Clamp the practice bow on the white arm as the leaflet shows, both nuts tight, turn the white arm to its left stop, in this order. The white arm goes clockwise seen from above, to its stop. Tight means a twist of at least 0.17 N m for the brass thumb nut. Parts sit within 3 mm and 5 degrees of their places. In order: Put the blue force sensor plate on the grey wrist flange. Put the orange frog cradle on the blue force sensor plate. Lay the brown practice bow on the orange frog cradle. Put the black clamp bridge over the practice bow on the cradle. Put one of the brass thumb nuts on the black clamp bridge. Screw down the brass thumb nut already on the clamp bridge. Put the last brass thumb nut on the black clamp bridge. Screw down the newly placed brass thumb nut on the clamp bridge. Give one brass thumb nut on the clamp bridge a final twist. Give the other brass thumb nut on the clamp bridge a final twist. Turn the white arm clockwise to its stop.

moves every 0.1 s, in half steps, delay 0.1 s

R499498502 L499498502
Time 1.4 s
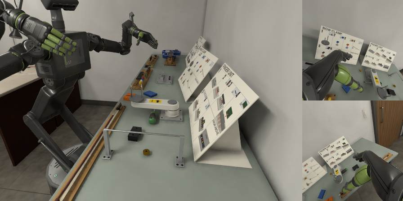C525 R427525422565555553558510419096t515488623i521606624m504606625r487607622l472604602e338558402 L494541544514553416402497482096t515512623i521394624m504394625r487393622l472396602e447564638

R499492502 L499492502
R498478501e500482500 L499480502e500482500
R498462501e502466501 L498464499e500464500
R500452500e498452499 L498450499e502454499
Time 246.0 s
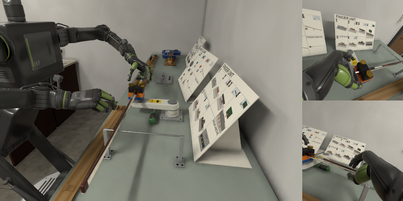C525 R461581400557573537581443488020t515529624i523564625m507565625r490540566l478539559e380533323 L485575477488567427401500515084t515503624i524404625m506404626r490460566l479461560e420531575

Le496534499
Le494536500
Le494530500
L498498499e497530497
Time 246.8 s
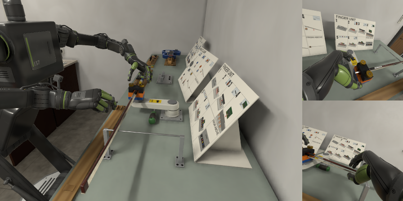C525 R461581400557573537581443488020t515529624i523564625m507565625r490540566l478539559e380533323 L485575477488567427401500516084t515503624i524404625m506404626r490460566l479461560e417545575

hold
hold
hold
hold
R499510496 L496512484
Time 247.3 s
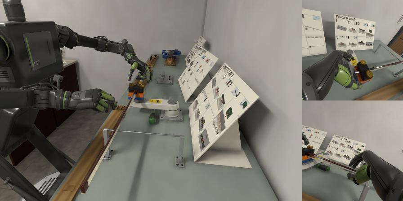C525 R461581400557573537581443488020t515529624i523564625m507565625r490540566l478539559e380534323 L485575477488567427401500516084t515503624i524404625m506404626r490460566l479461560e416547574

R500524492 L492526469t500498500
R503532490 L488538455t500493501i499503500m500502500r500500499l500500499
R506530493 L487542451t500496500i500503500m500504500r499500500l501500500
R510522495 L490536455t500493501i500503501m500503500
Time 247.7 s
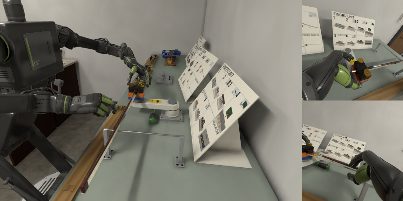C525 R462587398557573537581443488020t515529624i523564625m507565625r490540566l478539559e380536324 L484582470488567427401500516079t515499625i524406625m506405626r490460565l479461559e420554570

R511510497 L492526469t500501500i500501500m500502500r500500501
R506502500501500498500 L494512486
L497502497
hold
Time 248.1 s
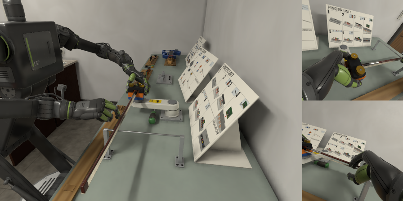C525 R464590398557573537581443488020t515529624i523564625m507565625r490540566l478539559e381537324 L483587464489567427401500515076t515498625i524408626m506407626r490460566l479461560e421557567

Lt500497500i500505500m500505500
R498498499
Lt500496500i501500500m500505500
Lt500496500i500499500m500499500
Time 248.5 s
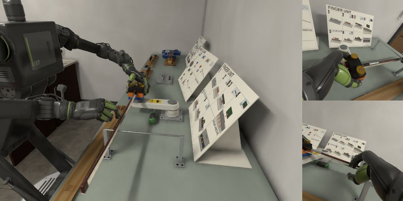C525 R464590398557573537581442488020t515529624i523564625m507565625r490540566l478539559e381537324 L483587464489567427401500515071t515496625i524410625m506411626r490460566l479461560e421557567

Li500503500m500502499r500500499
Lt500489500i499508500m500507499r500500497l500500498
Lt501481499i499512500m500512498l500500497
Lt501480499i499512500m500512499r500500497
Lt501479498i499513500m500513499r500500497l501500497
Lt501480499i499512500m500512499r500500497
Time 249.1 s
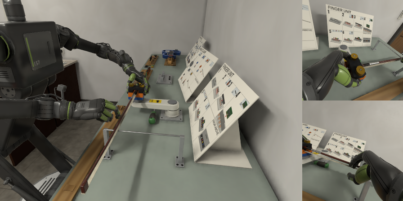C525 R464590398557573537581442488020t515529624i523564625m507565625r490540566l478539559e381537324 L483587464489567427401500515067t515493625i524411625m506412625r490460562l479461556e421557567

Lt501481499i500511500m500511499r500500497l501499498
Lt500483499i500510500m500510499r500500497l500500498
Ll500500498
R499498504 L497498503t500484499i499509500r500499498l500500498
R500498515e521498506 L500498515t500485499m500509499r500499498l500499498
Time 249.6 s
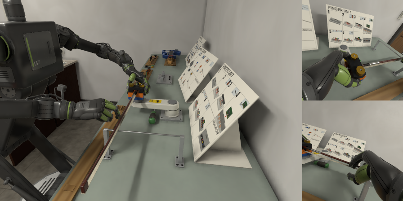C525 R464590398557573537581442488020t515529624i523564625m507565625r490540566l478539559e382537324 L483587464489567427401500515067t515494625i524411625m506412625r490460558l479461553e421557567

R502498530 L503498532
R507498548 L510498553r499499499l500499499
R513498562 L516498567t500486499l500499499
R522496569e577512537 L525498572i499508500r500498499
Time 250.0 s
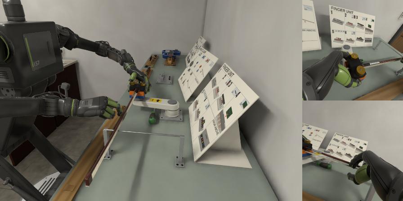C525 R466590407558573538581442488020t515529624i523564625m507565625r490540566l478539559e392539328 L485587473489567427401500516067t516494624i524411625m507412625r490459557l478459551e418553571

R527498566499500502500e577508543 L530498569t500487500m499508499l500499500
R534498562e570510545 L537498567l500499500
R540498557e565510548 L542498564t500488500i500507500
R543498554e561506549 L547500559
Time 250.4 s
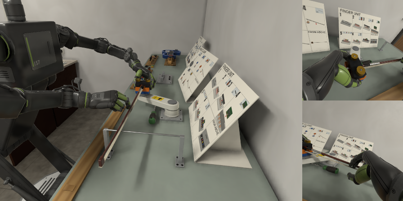C525 R474590420557573537581443488020t515529624i523564625m507565625r490540566l478539559e408541338 L493587486488567426401500516068t516495625i524412625m506412625r490457556l478458551e416550574

R546496551e555504549 L551500554502498501500t500485499
R551496546e549502547 L555500549t499484499i499507500
R555498541e543502546 L558500544
R560496536e538500542 L562500539t499486500i499506500
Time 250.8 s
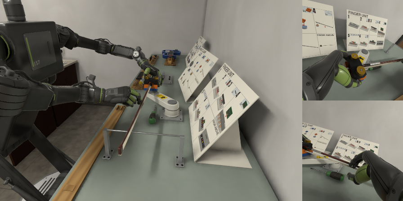C525 R486590430557573537581443488020t515529624i523564625m507565625r490540566l478539559e419542348 L505587496488567426401500516067t516495624i524412625m506413625r490457556l478458551e419552571

R562496530e534498541 L564502531
R564496523e529498537 L566502525t499488500i499505500m500506500
R566496517e525494534 L565502519t499488500
R566496511 L568502511t499487500
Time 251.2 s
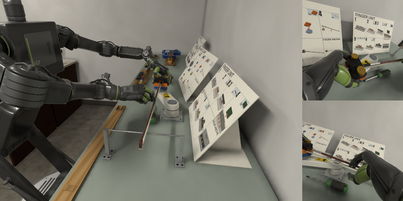C525 R501590436557573537581443488020t515529624i523564625m507565625r490540566l478539559e425541356 L520586502488566426401500516068t516495624i524412625m507413625r490457556l478458551e428555562

R563498506 L565502506502498501500
R552498498 L554504501
R540496497e511494518 L542504498
R526496495 L528502496
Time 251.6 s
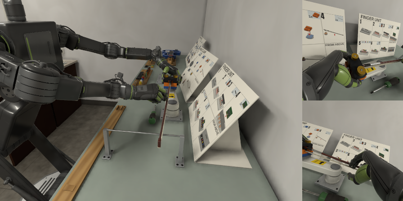C525 R513590436557573537581443488020t515529624i523564625m507565625r490540566l478539559e428541361 L532586502488566426401500516068t517495624i524413625m507413625r490457556l478458551e438554550

R514496496 L516502494t497486499i500505500
R505498497
L499502498
L499502498502500501500t497487500i500504500
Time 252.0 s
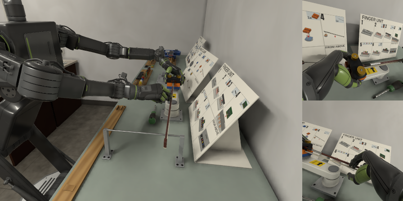C525 R515590436557573537581443488020t515529624i523564625m507565625r490540566l478539559e429540362 L534586502488566426401500516068t516495624i524413625m507413625r490457556l478458551e441554547

Lt497489500i500503500m499504499
Lt497491500i500502500
Lt497491500m499502500
hold
R501498498
R502498499 Lm500503500
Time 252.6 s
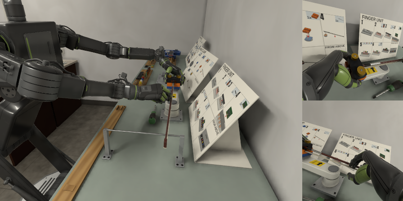C525 R515590436557573537581443488020t515529624i523564625m507565625r490540566l478539559e429541362 L534586502488567426401500516069t516496624i524413625m506413625r490457556l478458551e441553547

R502498499
R502498499
hold
R501498498
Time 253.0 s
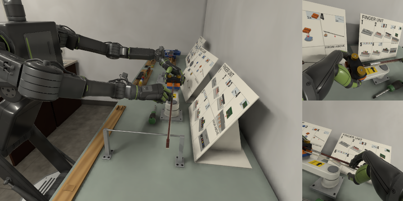C525 R516590436557573537581443488020t515529624i523564625m507565625r490540566l478539559e429541362 L534586502488567426401500516069t516496624i524413625m506413625r490457556l478458551e441553547

hold
hold
hold
R481496501 L498500499t498495500i500501500m500502500
R462494502 L499498502t501500500i500501500m500501500
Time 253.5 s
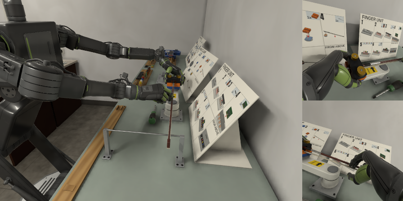C525 R515589436557573537581443488020t515529624i523564625m507565625r490540566l478539559e429541362 L534586502488567426401500516069t516496624i525413625m506413625r490457556l478458551e441553547

R443482494e487486473 L500490508t500502500i500498500m500498500
R432468489 L501480519t499504500i500495500m500495500
R428454483 L502460536t499507500i500490500m500491500r500501502l500501501
R429446480e473464455 L500446550t498506500i499493500r500503503l501502505
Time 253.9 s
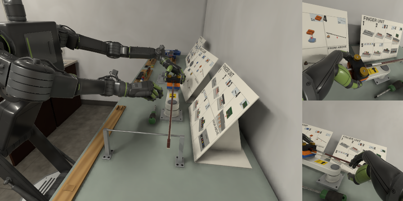C525 R502584434557573537581443488020t515529624i523564625m507565625r490540566l478539559e425537354 L536583507488567426401500516079t516502624i525407625m506408625r490458557l478458551e441551548

R434442477 L486438556t499502500r500502506l500501503
R440446477 L466436555t499499500r500501504l501501505
R453458482 L446442543t500498500l501501504
R466468488 L434450533r500500502
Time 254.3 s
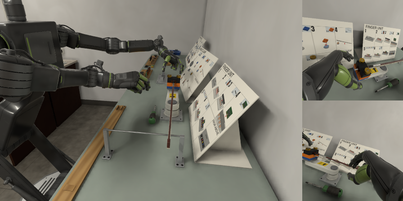C525 R490573430558573537581443487020t515529624i523564625m507565625r490540566l478539559e419531346 L529570518488567427401500516085t515503624i524404625m506404625r490460562l479460557e436546558

R483484495 L442464521l500500502
R495494496 L459474511r500500502l500500502
L479486502r500500502
Lr500500502
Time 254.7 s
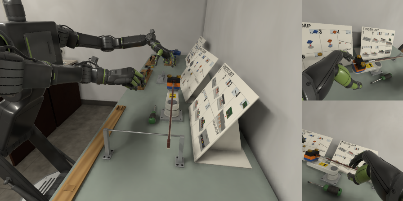C525 R488571430557573537581443487020t515529624i523564625m507565625r490540566l478539559e418530345 L520565522488567427401500516084t515503624i524404625m506404625r490460564l479461560e427545567

hold
hold
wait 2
L497496497
R497498497
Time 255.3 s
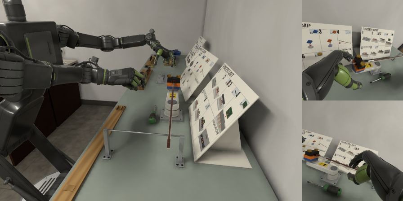C525 R488571430557573537581443487020t515529624i523564625m507565625r490540566l478539559e418530345 L520565522488567427401500516084t515503624i524404625m506404625r490460566l479461560e427545567

hold
hold
hold
hold
hold
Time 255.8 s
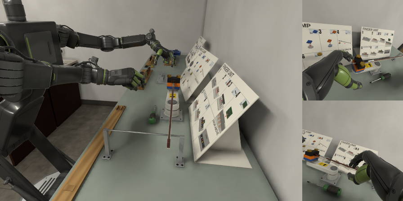C525 R488571430557573537581443487020t515529624i523564625m507565625r490540566l478539559e417530345 L520565522488567427401500516084t515503624i524404625m506404625r490460566l479461560e427545567

hold
hold
hold
hold
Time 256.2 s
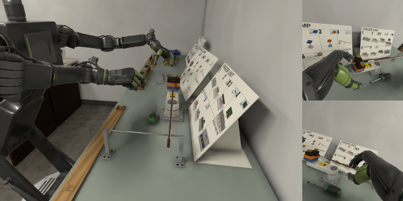C525 R488571430557573537581443487020t515529624i523564625m507565625r490540566l478539559e418530345 L520565522488567427401500516084t515503624i524404625m506404625r490460566l479461560e427545567

done
